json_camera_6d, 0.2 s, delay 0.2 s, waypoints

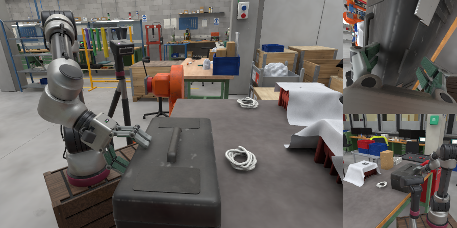R -94 115 594, 81 57 11, -57 73 37, 99. Camera 1453, -3 -93 -37
{"arm": {"position": [-0.094, 0.115, 0.594], "rotation": [-0.129, 0.367, -0.921, -0.571, 0.732, 0.372], "gripper": 0.099}}

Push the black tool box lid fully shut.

{"arm": {"position": [-0.103, 0.072, 0.578], "rotation": [-0.129, 0.369, -0.920, -0.588, 0.719, 0.371], "gripper": 0.101}}
